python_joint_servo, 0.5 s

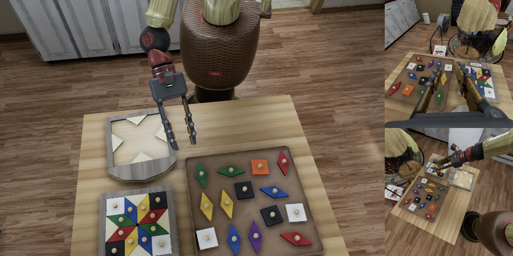R joints 18 13 25 99 93 33 55, 745 -65 309, 73 34 -59, 45 -89 3, 39. Torso joints 266. Base. Camera 1160 16 1025, -54 -7 -84, -11 99 -1
arm.servo_j([0.307, 0.221, 0.435, 1.731, 1.632, 0.584, 0.963])
arm.gripper.move(0.039)
torso.move(0.266)
base.move(0.000, 0.000, 0.000)

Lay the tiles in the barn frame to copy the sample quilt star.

arm.servo_j([0.130, 0.419, 0.322, 1.513, 1.642, 0.393, 1.210])
